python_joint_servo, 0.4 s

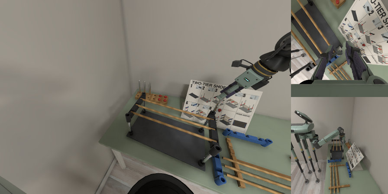R joints 76 103 -64 87 -65 99 -31, 711 -200 335, 21 27 -94, 79 -62 0, 36. Torso joints 604. Base. Camera 236 29 624, 72 26 -64, 34 -94 0
arm.servo_j([1.323, 1.804, -1.118, 1.513, -1.137, 1.727, -0.549])
arm.gripper.move(0.036)
torso.move(0.604)
base.move(0.000, 0.000, 0.000)

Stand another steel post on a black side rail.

arm.servo_j([1.231, 1.885, -1.096, 1.422, -1.099, 1.748, -0.482])
